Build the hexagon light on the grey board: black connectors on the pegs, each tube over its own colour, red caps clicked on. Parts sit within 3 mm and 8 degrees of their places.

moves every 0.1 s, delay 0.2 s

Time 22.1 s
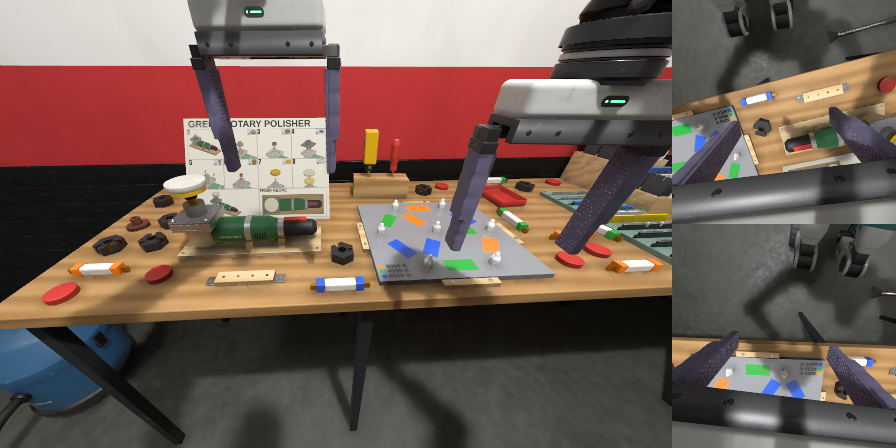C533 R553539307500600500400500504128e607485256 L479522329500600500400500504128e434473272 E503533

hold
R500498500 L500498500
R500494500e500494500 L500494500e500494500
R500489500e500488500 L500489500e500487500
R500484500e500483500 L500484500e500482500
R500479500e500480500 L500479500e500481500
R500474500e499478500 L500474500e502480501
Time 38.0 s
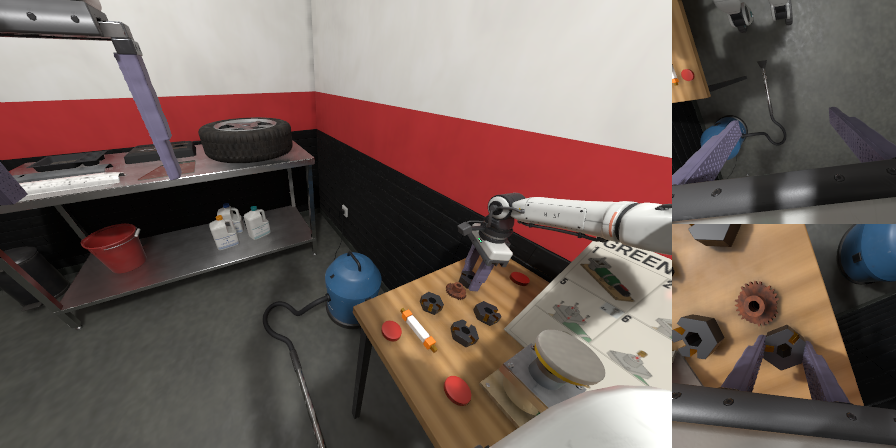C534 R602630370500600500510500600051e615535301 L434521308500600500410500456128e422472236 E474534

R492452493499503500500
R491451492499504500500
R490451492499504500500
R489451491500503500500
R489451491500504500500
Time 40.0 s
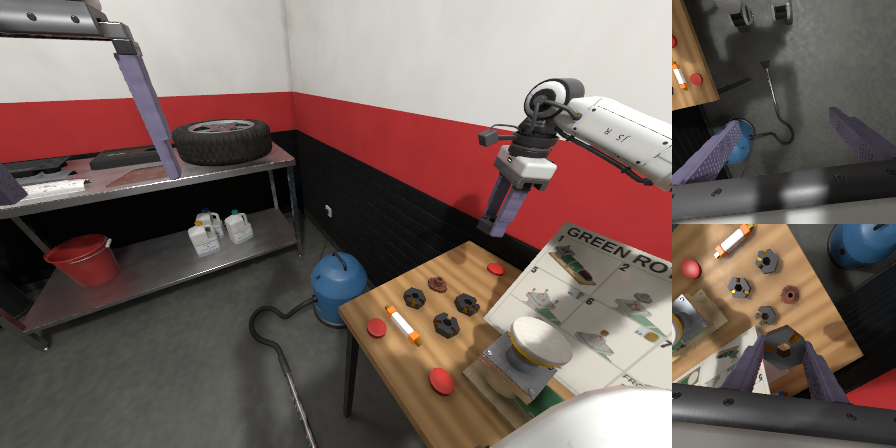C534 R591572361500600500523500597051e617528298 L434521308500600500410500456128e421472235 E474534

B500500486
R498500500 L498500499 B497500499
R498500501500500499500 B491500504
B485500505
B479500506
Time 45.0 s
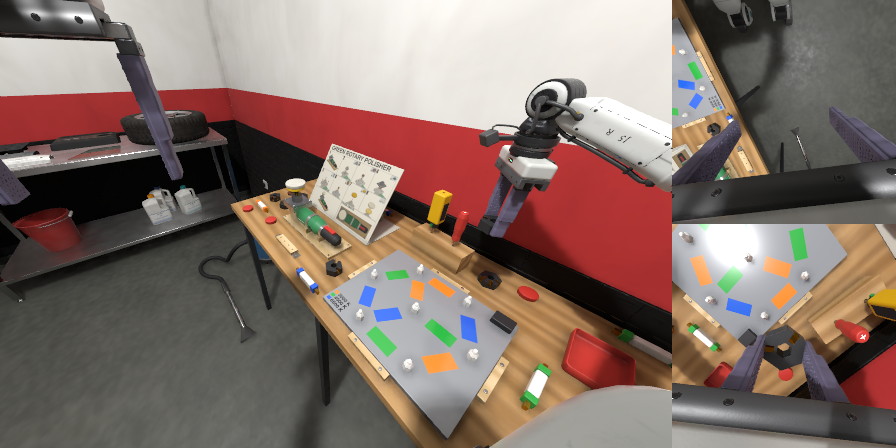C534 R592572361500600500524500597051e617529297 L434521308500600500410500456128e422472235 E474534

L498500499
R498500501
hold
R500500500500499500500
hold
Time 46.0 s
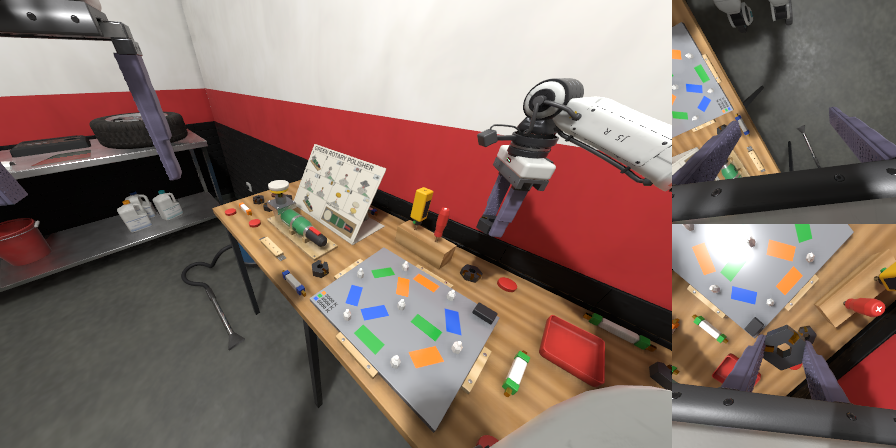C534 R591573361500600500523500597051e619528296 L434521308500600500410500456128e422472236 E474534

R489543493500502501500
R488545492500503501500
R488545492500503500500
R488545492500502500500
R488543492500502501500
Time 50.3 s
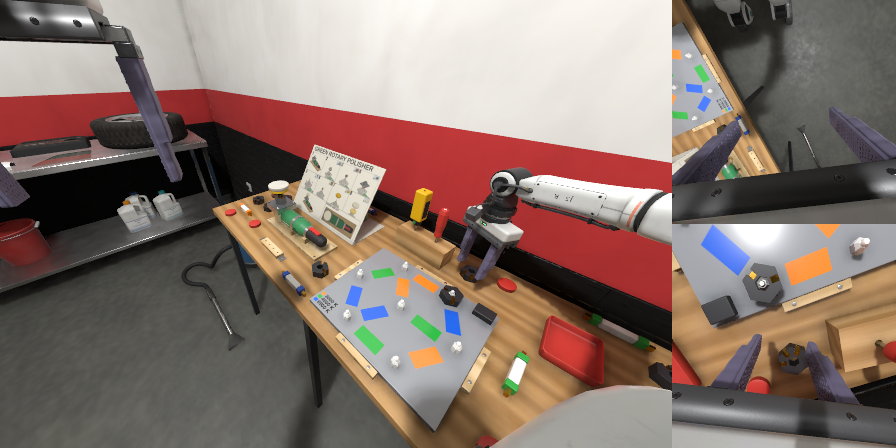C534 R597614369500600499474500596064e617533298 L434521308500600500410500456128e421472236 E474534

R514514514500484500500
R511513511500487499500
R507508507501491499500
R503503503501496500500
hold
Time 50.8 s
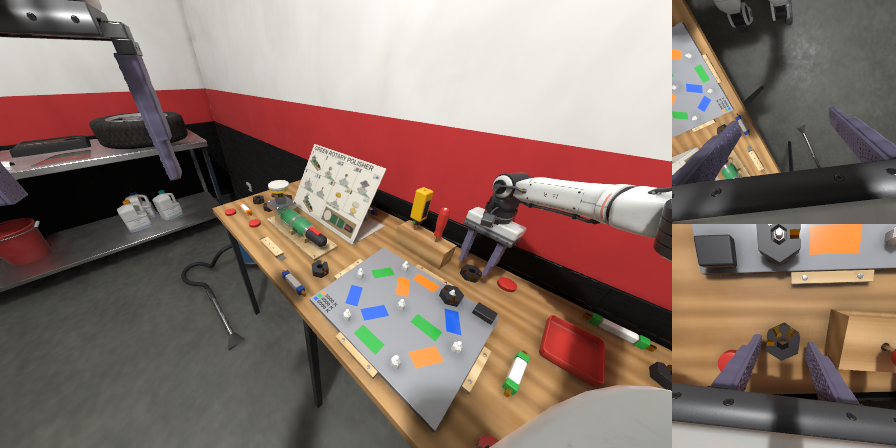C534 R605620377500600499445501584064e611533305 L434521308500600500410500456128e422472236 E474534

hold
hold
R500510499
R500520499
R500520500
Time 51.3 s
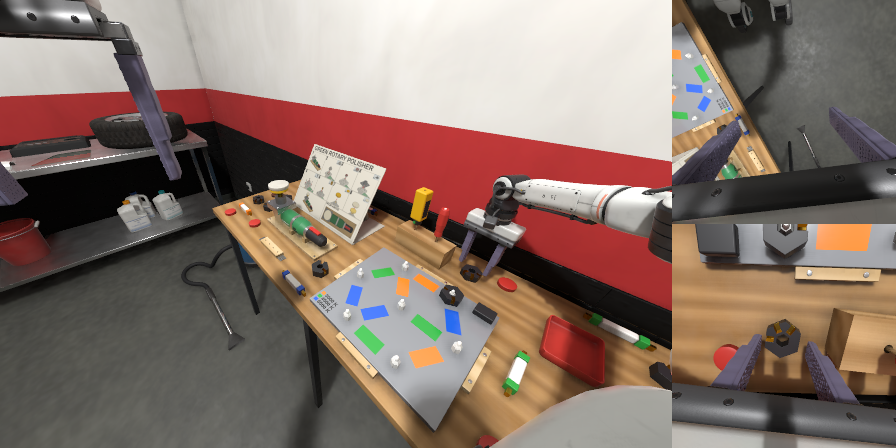C534 R606621378500600500442500582064e611533306 L434521308500600500410500456128e422472236 E474534

R500515500500499500500
R500509499
R500503500
hold
R500499500500500500477
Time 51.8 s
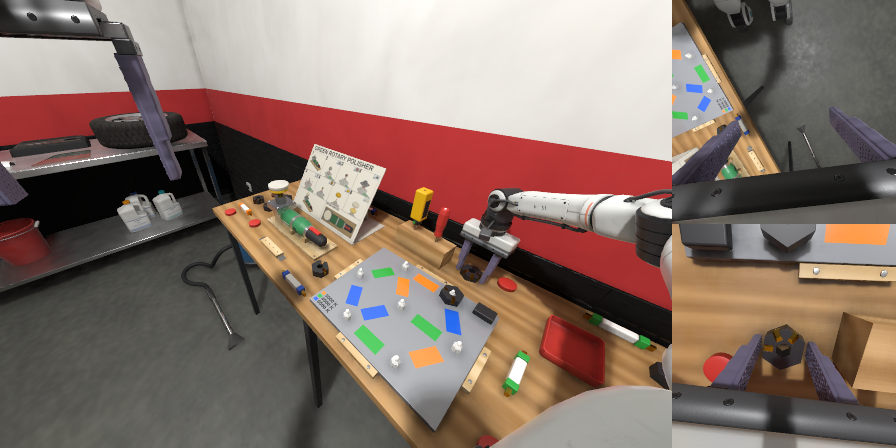C534 R606630378500600500442500581064e609536307 L434521308500600500410500456128e422472236 E474534

hold
R500500500
hold
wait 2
R500483500
R500464500
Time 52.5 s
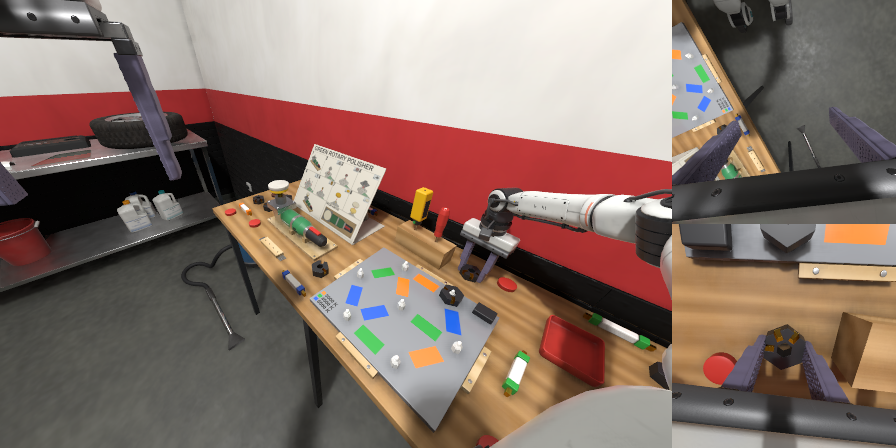C534 R606629378500600500442500581051e609536307 L434521308500600500410500456128e422472236 E474534

R498452499500499500500
R494450497
R482459493499498500500
R468472489499497500500
R457486488
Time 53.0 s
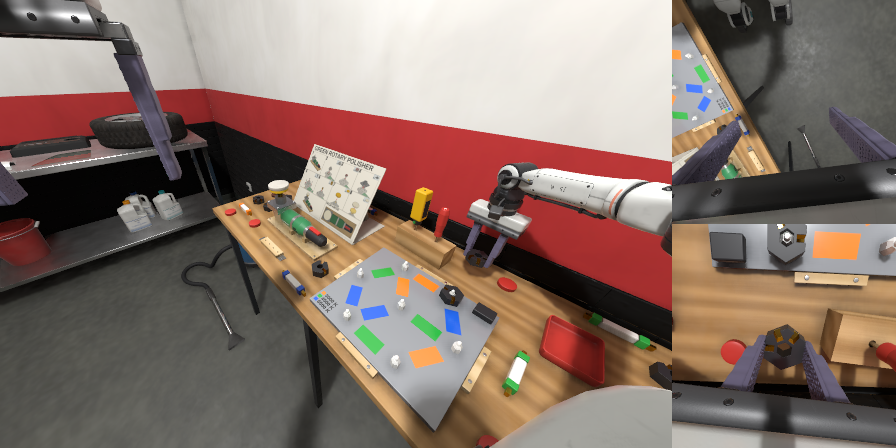C534 R605610377500600500441500581051e613532303 L434521308500600500410500456128e422472237 E474534

R450496490500498500500e496493503
R447500496500497500500
R447500503
R448501510499498501500
R451502516500498501500
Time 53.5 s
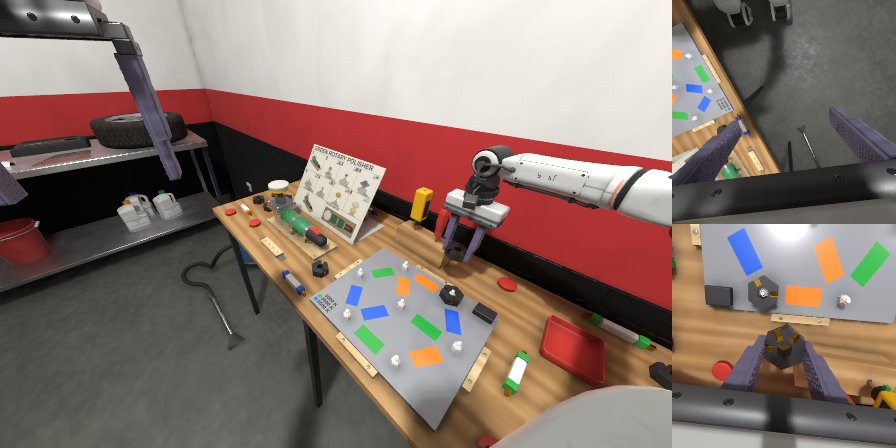C534 R584603372501600500438500578051e612528304 L434521308500600500410500456128e422472237 E474534

R457511519500498501500
R466522518500497501500
R480529512
R493529505501499500500
R499518501
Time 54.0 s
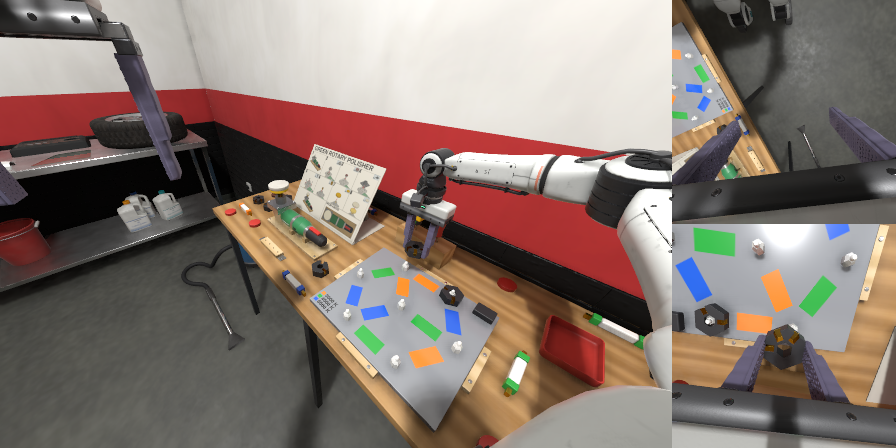C534 R558606379500600499435501576051e595527318 L434521308500600500410500456128e422472236 E474534

hold
hold
R501500500
hold
hold
R501505499
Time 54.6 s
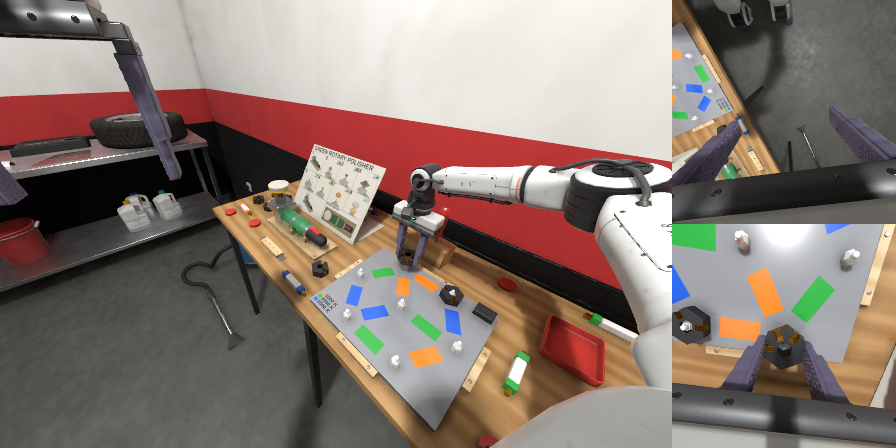C534 R554616381500600500433500574051e592530320 L434521308500600500410500456128e422472236 E474534

R501511499500499500500
R500515500
R500516501e497503501
R500516500e496502502
R501514500
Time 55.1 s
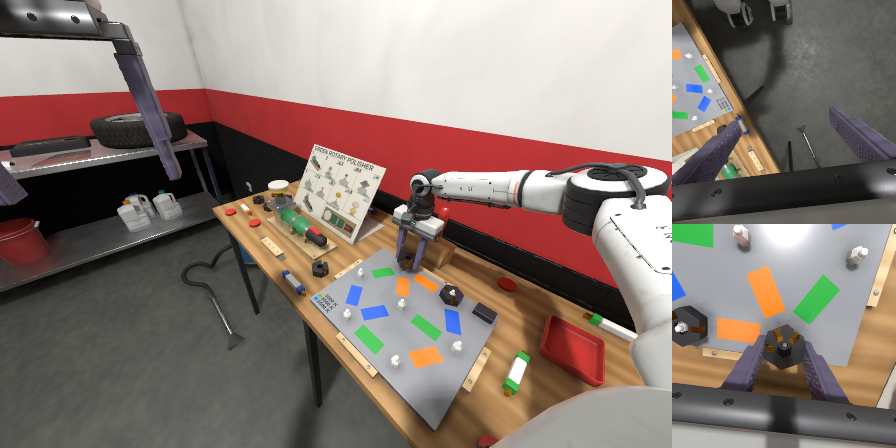C534 R555619381500600500433500574051e592531320 L434521308500600500410500456128e422472236 E474534

R500508500
hold
hold
R500501500500500500517
hold
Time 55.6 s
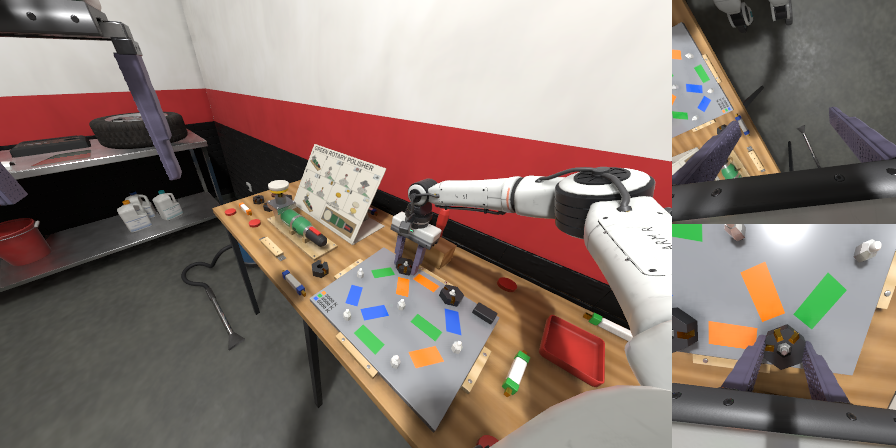C534 R555626381500600500433500574051e590533321 L434521308500600500410500456128e422472236 E474534

hold
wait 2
R500500500
R500496500
R502482499500501500500
R505469497500503500506
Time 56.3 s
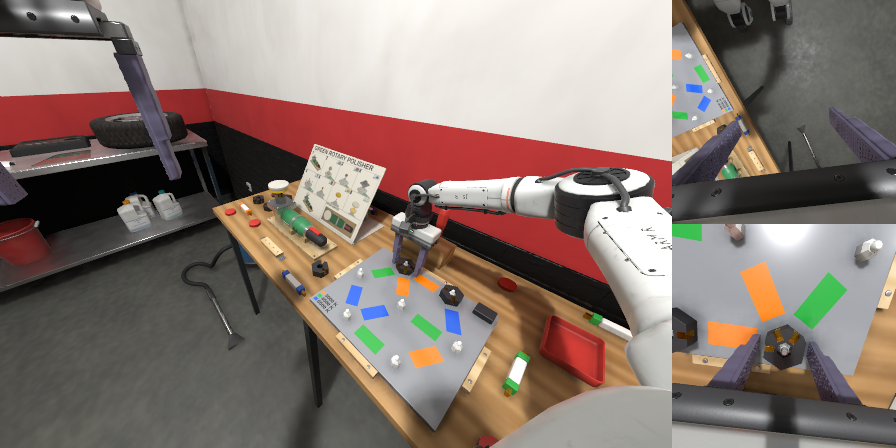C534 R555626381500600500433500574068e590533321 L434521308500600500410500456128e422472236 E474534

R516470489500509500500
R527479482500515500500
R534489478500518500500
R537494476500518500500
R537498476499518500500
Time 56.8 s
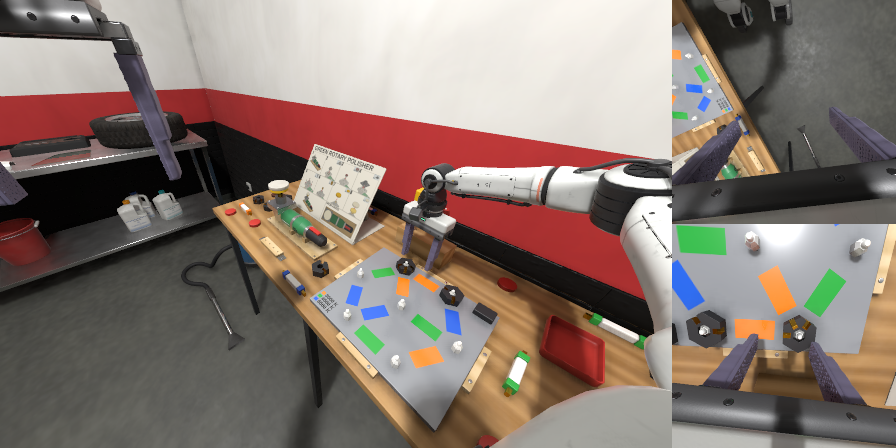C534 R560615378500600500440500580074e600528315 L434521308500600500410500456128e422472237 E474534

R538500476499518500500
R538500476500518500500
R538500475500518500500
R538500475499518500500
R538500476499518500500
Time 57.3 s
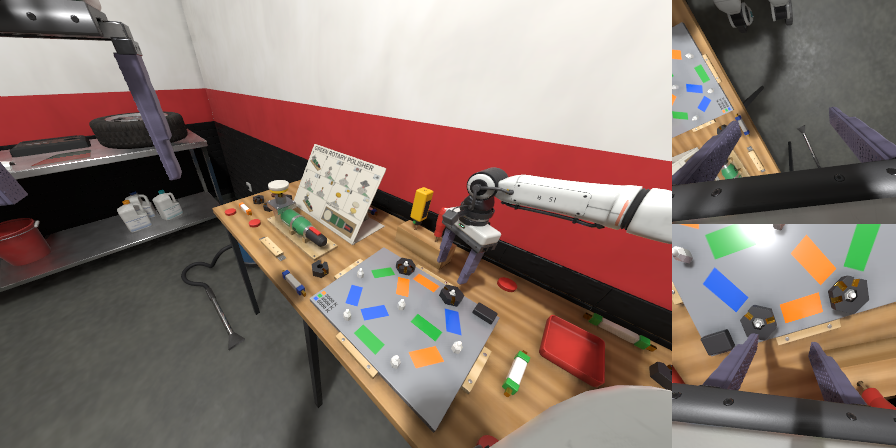C534 R583612363500600501475499597074e618533298 L434521308500600500410500456128e422472236 E474534

R537500476500518500500
R538500475500518499500e513515467
R538500475499518499500e510517469
R537501476499518500500
R538501475499518500500
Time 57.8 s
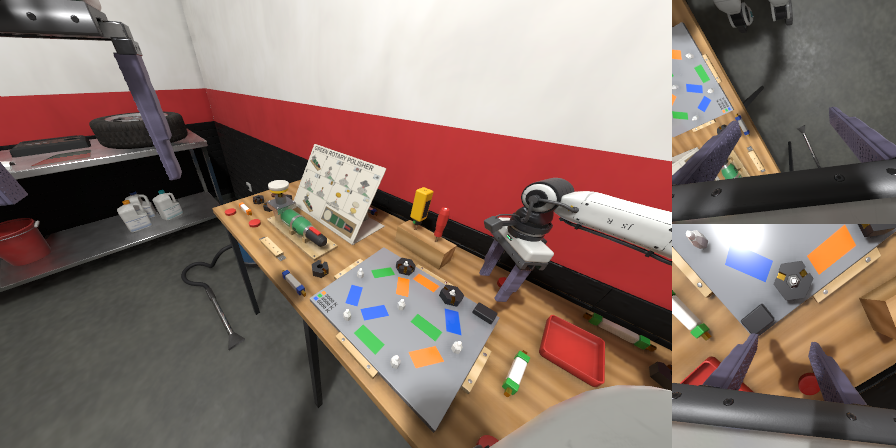C534 R604612350500600501511499599074e628540278 L434521308500600500410500456128e422472237 E474534

R539500475500518500500
R538500476500518500500e503511472
R538500476499518499500e501511475
R538500476499518499500e500509477
R538500475500518499500
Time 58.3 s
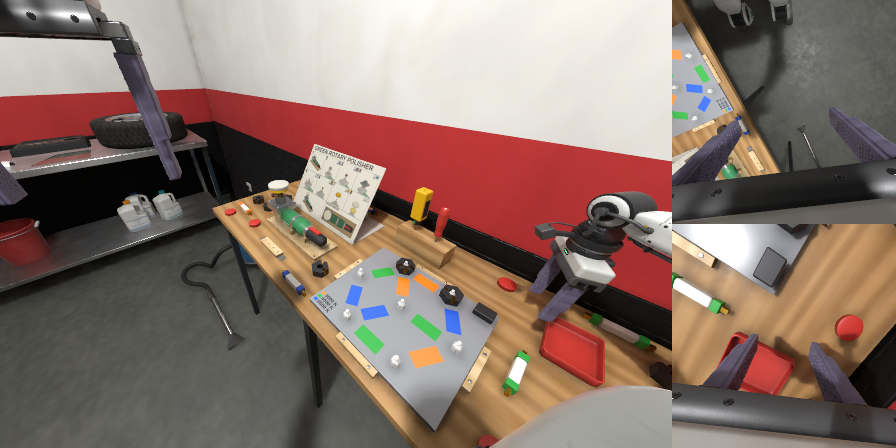C534 R625612336499600500544500590074e631547261 L434521308500600500410500456128e422472237 E474534

R537500476500518500500
R538500476500518500500e499504483
R538500476500518499500e499504485
R538501475499518499500e499502487
R537503476499518500500e499500490
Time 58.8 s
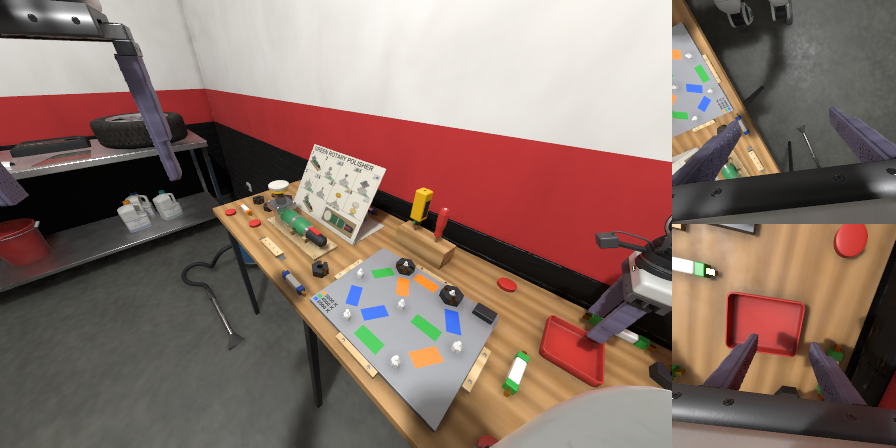C534 R646612323499600500573500569074e631551249 L434521308500600500410500456128e422472236 E474534

R536506477500518500500e499501492
R535511478500518499500e499503494
R532515480500518499500e499504497
R525516484500515499500e499504499
R518515488500511499500e499505500
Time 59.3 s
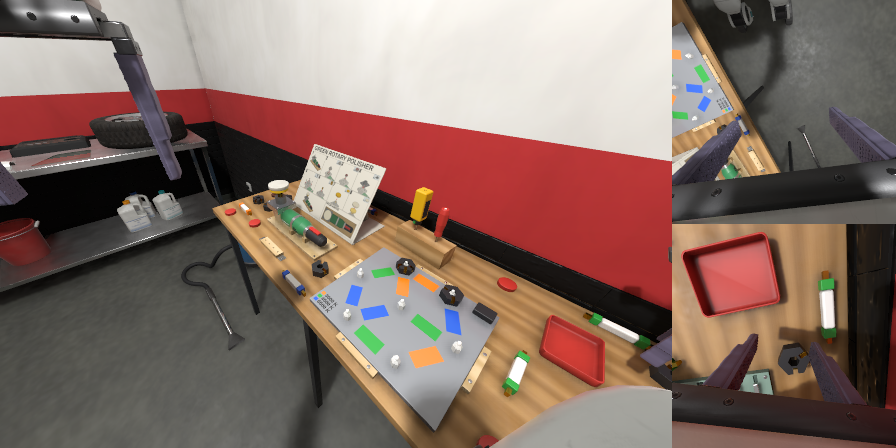C534 R667615309499600500592501539074e631552244 L434521308500600500410500456128e422472236 E474534

R510509494500506499500e499504500
hold
R500500500
hold
R500502500
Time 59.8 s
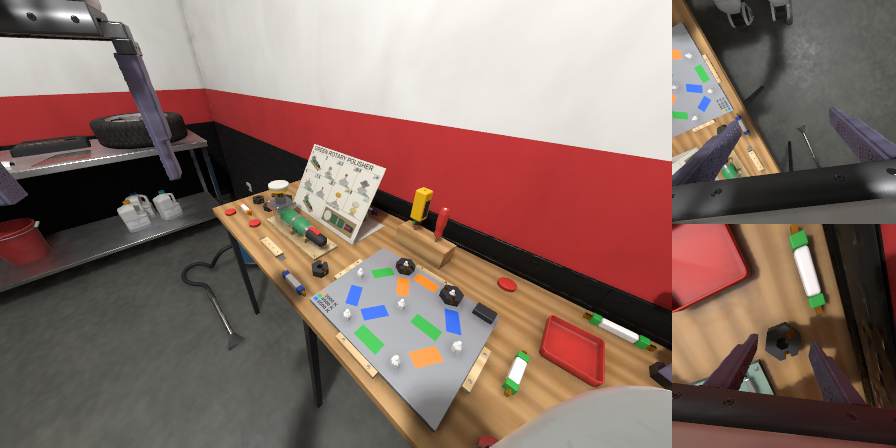C534 R675621304500600500597500522074e630554244 L434521308500600500410500456128e422472236 E474534

R500510500
R500518499500499500500
R500519499
R500515499
R500508500
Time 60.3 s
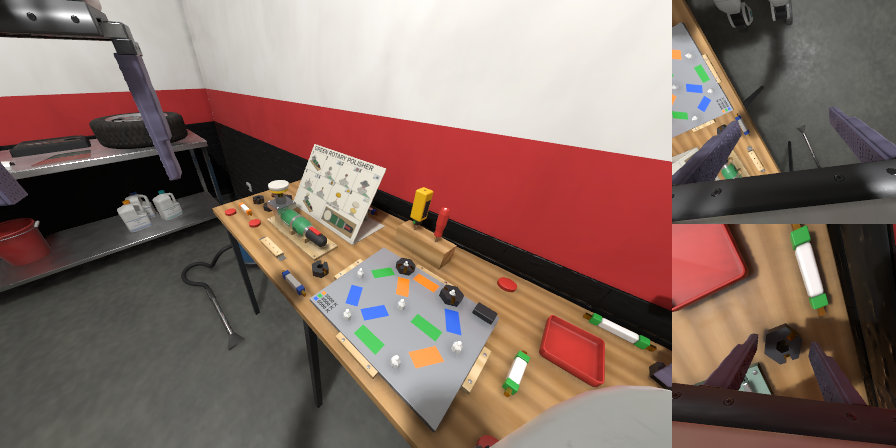C534 R675625304500600500597500523074e630555244 L434521308500600500410500456128e422472236 E474534

R500503500
hold
R500500500500500500467
hold
hold
hold
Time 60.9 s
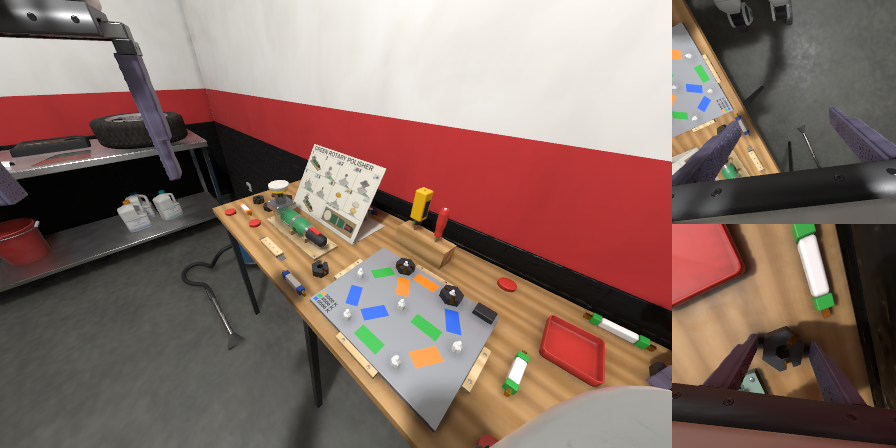C534 R675630304500600500597500523074e630556244 L434521308500600500410500456128e422472236 E474534

hold
hold
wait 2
R497483500500499500500
R492467501500496500500e502491493
R479465502500490500500e501492489
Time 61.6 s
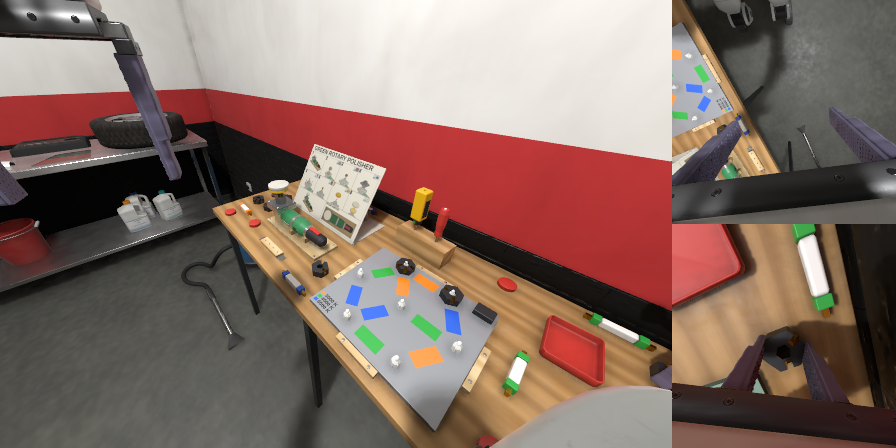C534 R675630304500600500597500523051e630556244 L434521308500600500410500456128e422472236 E474534

R467472504500484501500e499495486
R460479506499482501500e498497488
R457485508499481501500e499498493
R456490510500481501500e501492495
R454494511500482501500e502488497
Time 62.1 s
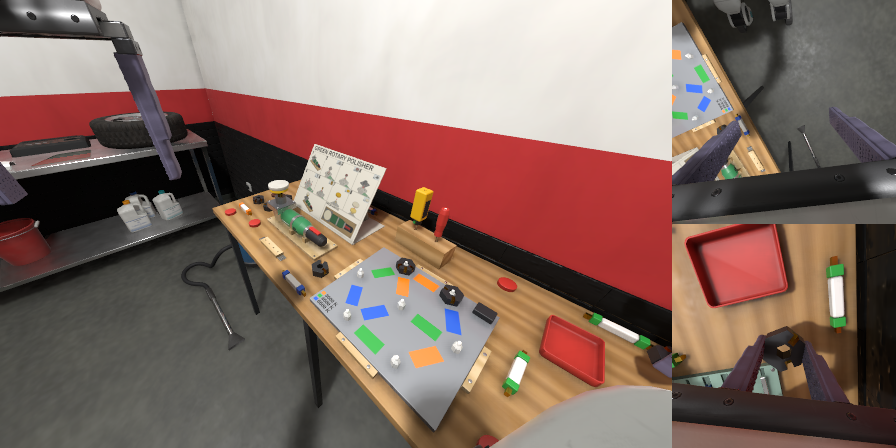C534 R664615305501600500591499541051e630553237 L434521308500600500410500456128e422472237 E474534

R453496512500482501500e502492501
R452497512500481501500e502496506
R452497511500481501500e502498509
R453497510500482501500e502499511
R453496509500482501500e502500513
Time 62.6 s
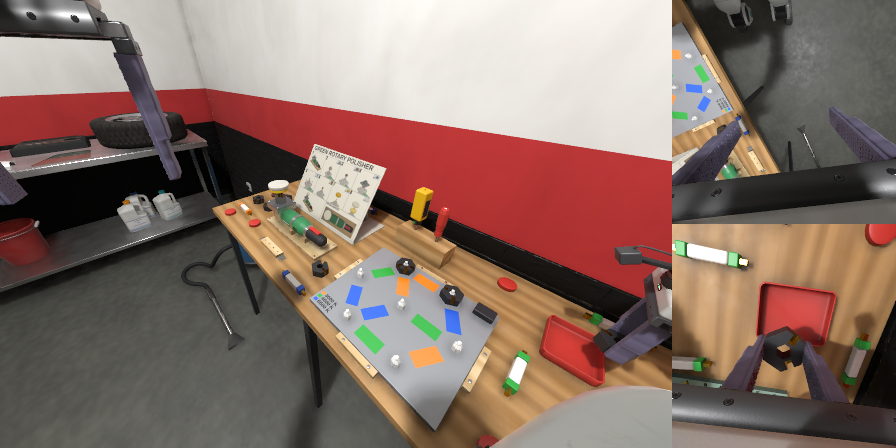C534 R637610311501600500568499573051e630549237 L434521308500600500410500456128e422472237 E474534

R453496508500481501500e502499516
R453495507500481501500e503496517
R454495506500482500500e503496520
R454495505500482500500e502497524
R453494504500482501500e501495527
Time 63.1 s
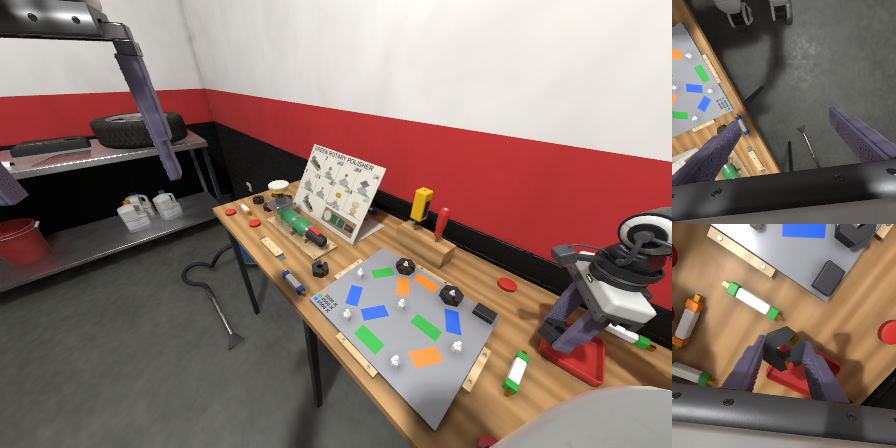C534 R610608316500600500538500592051e632548244 L434521308500600500410500456128e422472236 E474534

R453494503499482501500e500493532
R453494502500481501500e498492534
R453493501500481501500e497491535
R453493501500482501500e494491539
R453493500500482501500
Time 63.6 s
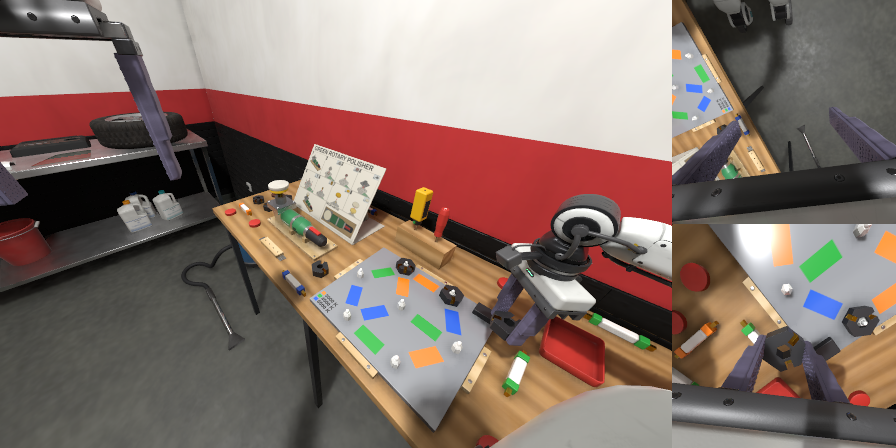C534 R587605318501600500507500600051e632544261 L434521308500600500410500456128e422472236 E474534

R453492499500482500500
R452492497500482500500
R452492497500482501500
R453491496499481501500
R453491496500481501500
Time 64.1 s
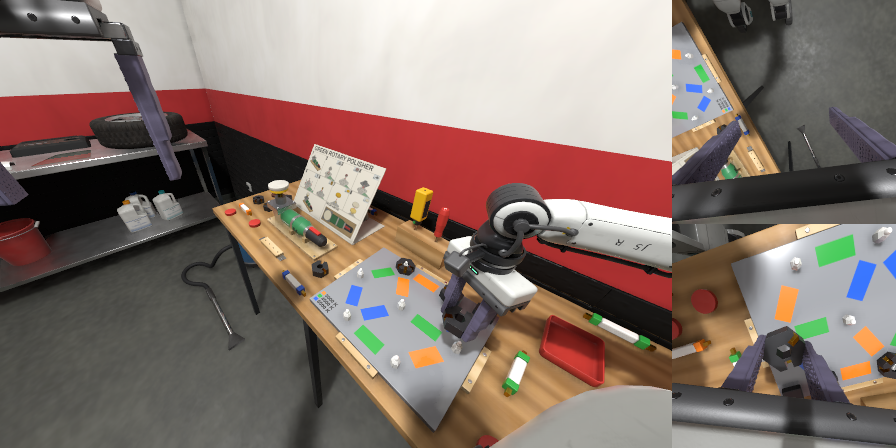C534 R558601317501600500468500595051e625536286 L434521308500600500410500456128e422472236 E474534

R453492496500482501500
R455492496500483501500e462482536
R464493497500486501500e468484526
R475495498500490501500
R487497499
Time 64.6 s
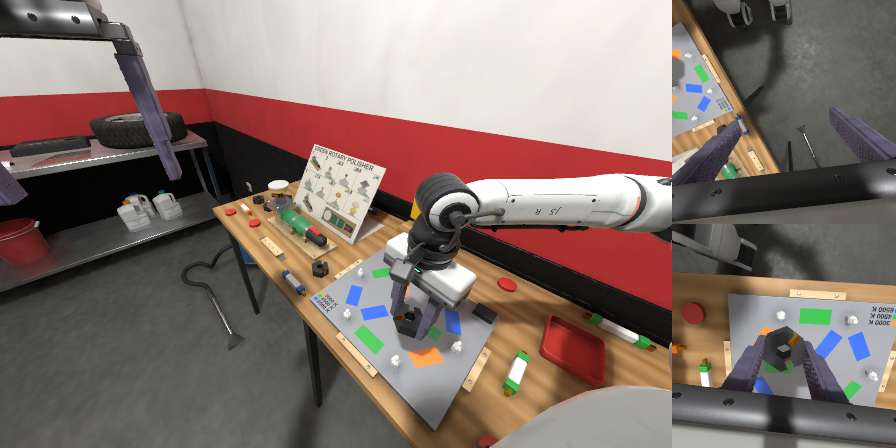C534 R534596315501600500440500580051e606526310 L434521308500600500410500456128e422472236 E474534

R496499500
hold
R501500500500500500500
B500500501
B500500510
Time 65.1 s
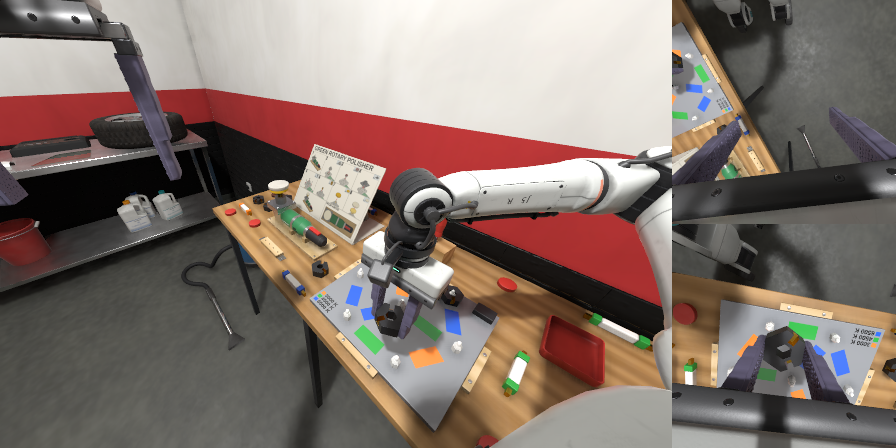C534 R525595314500600500431500572051e600524314 L434521308500600500410500456128e422472236 E474534

R500500500 B500500525
R499500500 B500500542
R498500500 L498500499 B500500554
R499500500500499500500 B500500561
B500500563
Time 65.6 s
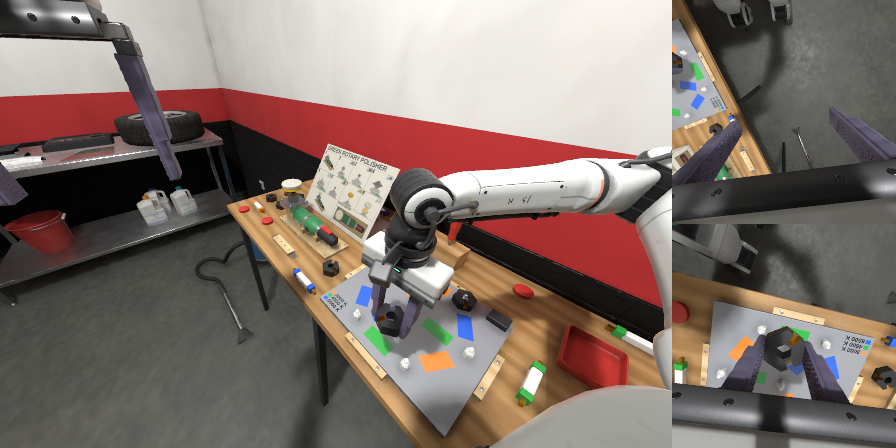C534 R525595314500600500430500572051e600524314 L434521308500600500410500456128e421472236 E474534

R500499500 B500500558
B500500548
R500500500 B500500534
B500500517
R502500500 L502500501 B503500503
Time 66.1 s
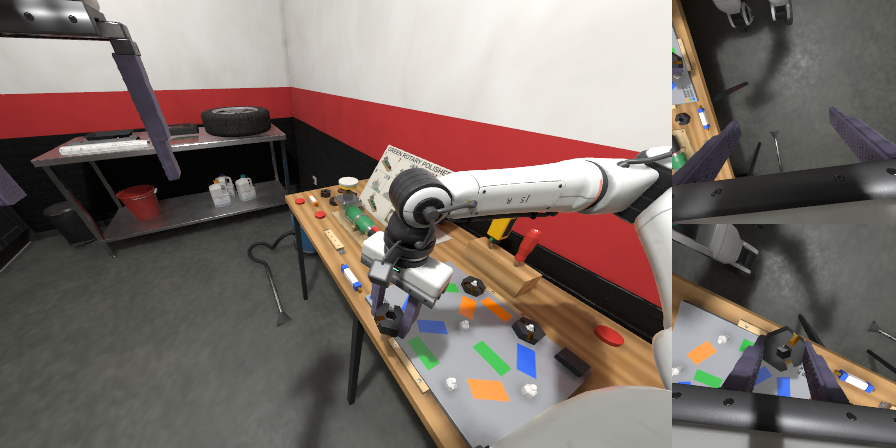C534 R525595314500600500430500571051e600524314 L434521308500600500410500456128e422472236 E474534

R502500500 B509500498
R500500501500501500500 B516500499
B524500500
B533500500
B540500499
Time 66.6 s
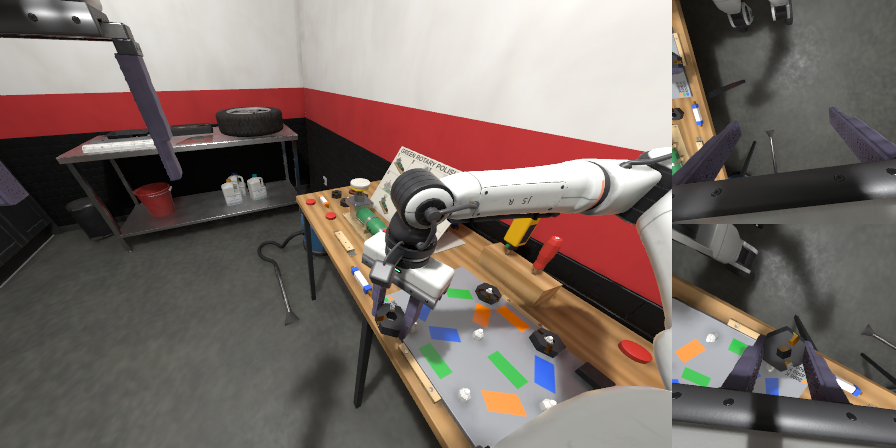C534 R525595314500600500430500571051e599524315 L434521308500600500410500456128e421472238 E474534

R500501501 B545500499
B551500500
B556500500
B560500499
B564500499
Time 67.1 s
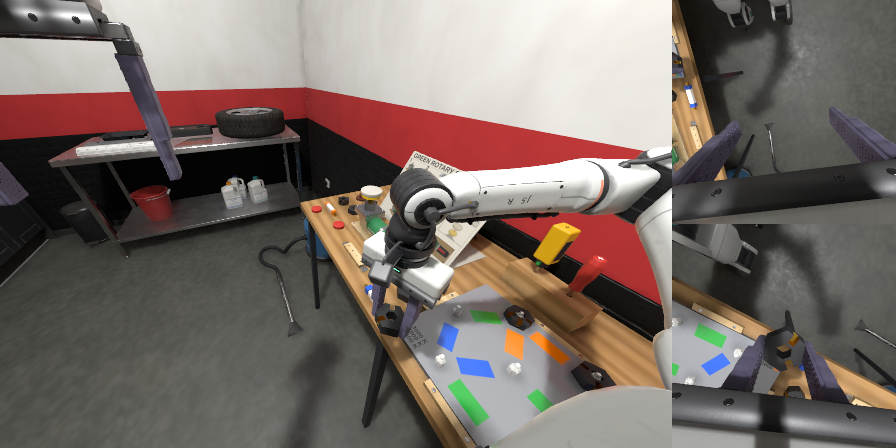C534 R525595314500600500430500572051e600524314 L434521308500600500410500456128e422472237 E474534

B567500499
B568500499
B569500499
B569500500
B568500500
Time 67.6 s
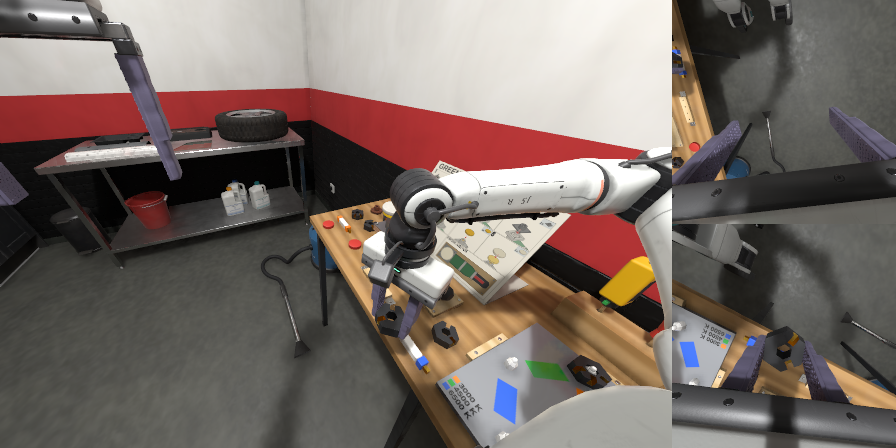C534 R525595314500600500431500572051e600524314 L434521308500600500410500456128e422472236 E474534

B566500499
B563500499
B560500499
B556500499
B550500500
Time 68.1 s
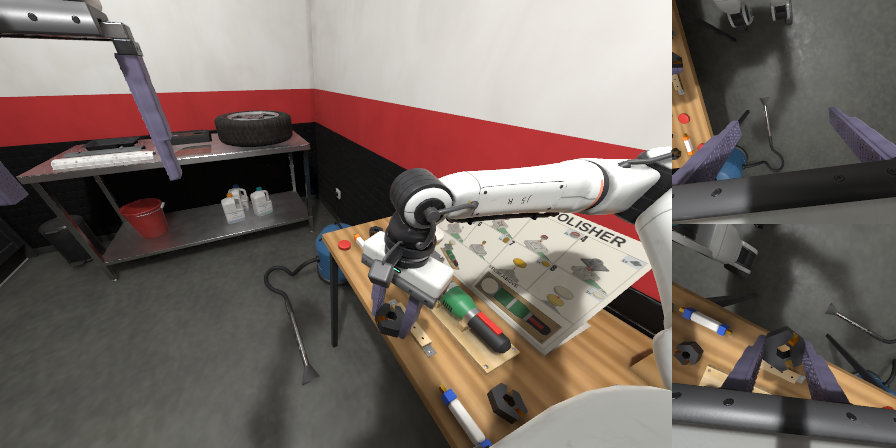C534 R525595314500600500431500572051e600524314 L434521308500600500410500456128e422472236 E474534

B544500500
B538500499
B531500499
B524500500
B516500500
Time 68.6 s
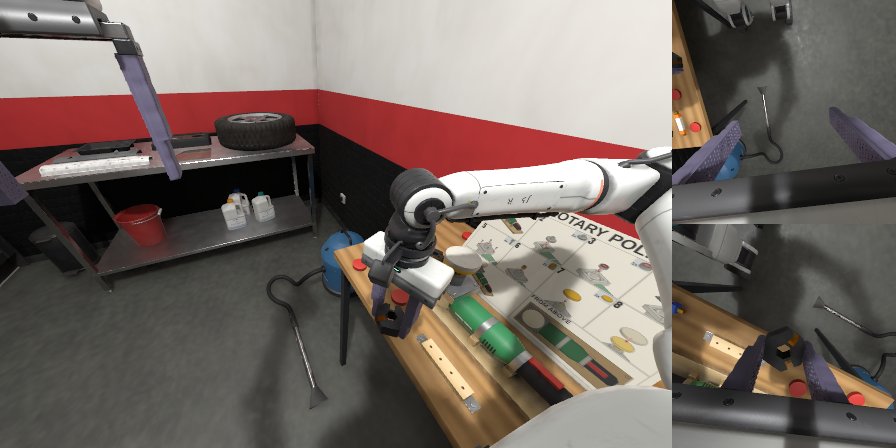C534 R525595314500600500431500572051e600524314 L434521308500600500410500456128e422472236 E474534

B508500500
B502500499
B500500496
B500500490
B500500485
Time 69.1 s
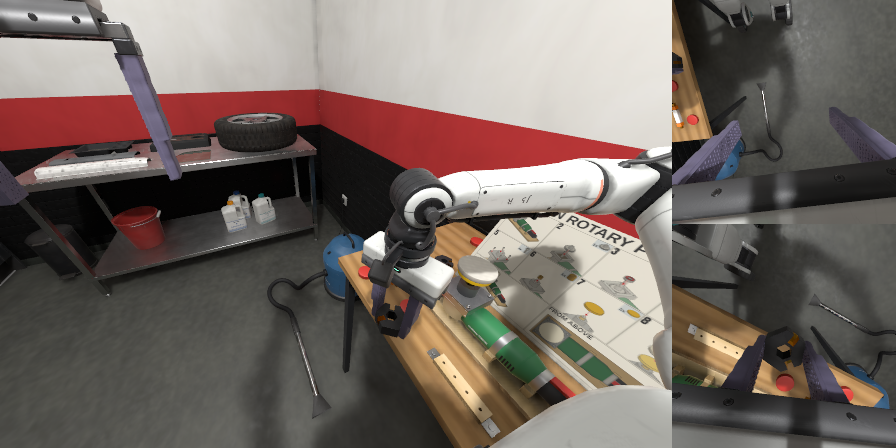C534 R525595314500600500431500572051e600524314 L434521308500600500410500456128e422472236 E474534

B500500480
B501500475
B501500470
B500500465
R501500500 B500500461
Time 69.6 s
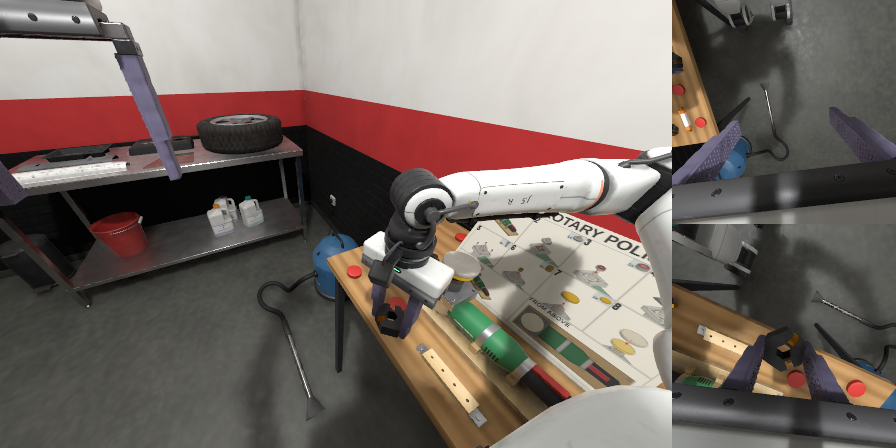C534 R525595314500600500431500572051e600524314 L434521308500600500410500456128e422472237 E474534

B500500456
B500500452
L501500501 B500500448
B500500444
B500500440
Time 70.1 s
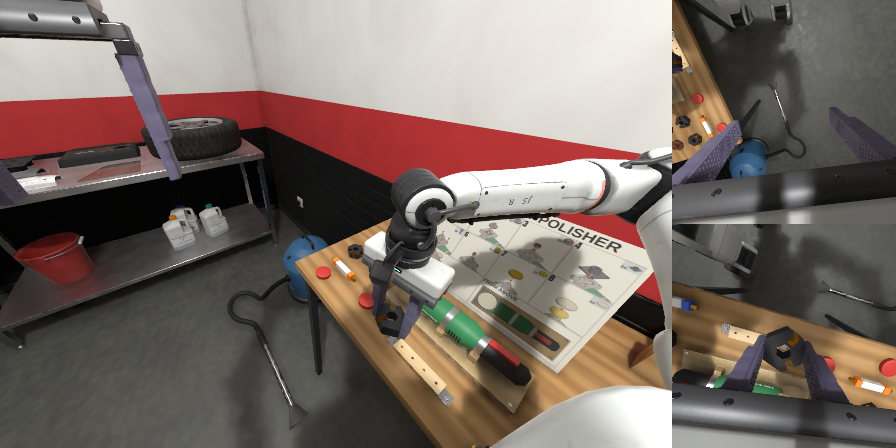C534 R525595314500600500431500572051e600524314 L434521308500600500410500456128e422472237 E474534

B500500437
B500500434
B500500430
B500500427
R501500500 B500500425
